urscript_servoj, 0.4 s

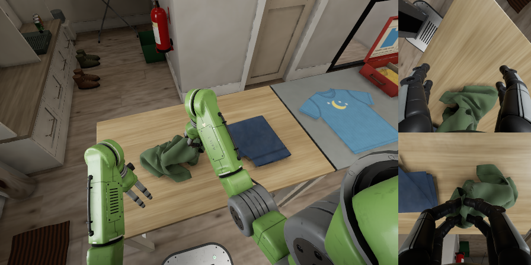R joints -11 -15 66 66 125 139 43, 512 -117 1020, 16 1 -99, -8 100 -1, 0, tips 18 -9 144, 18 5 142, -18 7 144, -18 -9 144. L joints -6 -27 53 87 119 150 -16, 406 165 951, 0 0 -100, 77 64 0, 126, tips 18 74 147, 18 -74 147, -18 -74 147, -18 74 147. Torso joints 813. Base. Camera 104 -18 1650, 57 -15 -81, -25 -97 0
servoj([-0.2000, -0.2610, 1.1555, 1.1584, 2.1865, 2.4251, 0.7562]) # right
rq_move(255) # right
set_thumb([0.018, -0.009, 0.144]) # right
set_index([0.018, 0.005, 0.142]) # right
set_middle([-0.018, 0.007, 0.144]) # right
set_ring([-0.018, -0.009, 0.144]) # right
servoj([-0.0995, -0.4696, 0.9299, 1.5208, 2.0713, 2.6095, -0.2768]) # left
rq_move(0) # left
set_thumb([0.018, 0.074, 0.147]) # left
set_index([0.018, -0.074, 0.147]) # left
set_middle([-0.018, -0.074, 0.147]) # left
set_ring([-0.018, 0.074, 0.147]) # left
set_torso([0.813])
set_base([0.000, 0.000, 0.0000])

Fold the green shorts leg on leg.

servoj([-0.1775, -0.2567, 1.2423, 1.1777, 2.1330, 2.4805, 0.7175]) # right
set_thumb([0.018, 0.019, 0.126]) # right
set_index([0.018, -0.031, 0.115]) # right
set_middle([-0.018, -0.032, 0.114]) # right
set_ring([-0.018, 0.031, 0.114]) # right
